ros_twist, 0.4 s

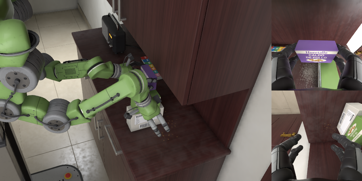R 507 -320 1105, 42 0 -91, 0 100 0, 84, tips 18 -50 146, 18 50 147, -18 50 146, -18 -50 147. L 564 -82 1135, 91 0 -42, 0 -100 0, 94, tips 18 55 147, 18 -56 147, -18 -56 147, -18 55 147. Camera 132 -980 1942, 29 69 -67, 93 -37 3

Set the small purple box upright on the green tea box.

right_twist: {linear: {x: 0.000, y: -0.001, z: 0.000}, angular: {x: 0.00, y: 0.00, z: 0.00}}
right_gripper: {position: 0.084}
right_thumb: {thumb_x: 0.000, thumb_y: 0.000, thumb_z: 0.000}
right_index: {index_x: 0.000, index_y: 0.000, index_z: 0.000}
right_middle: {middle_x: 0.000, middle_y: 0.000, middle_z: 0.000}
right_ring: {ring_x: 0.000, ring_y: 0.000, ring_z: 0.000}
left_twist: {linear: {x: -0.059, y: -0.099, z: -0.018}, angular: {x: -0.01, y: 0.00, z: 0.01}}
left_gripper: {position: 0.079}
left_thumb: {thumb_x: 0.000, thumb_y: 0.000, thumb_z: 0.000}
left_index: {index_x: 0.000, index_y: 0.000, index_z: 0.000}
left_middle: {middle_x: 0.000, middle_y: 0.000, middle_z: 0.000}
left_ring: {ring_x: 0.000, ring_y: 0.000, ring_z: 0.000}
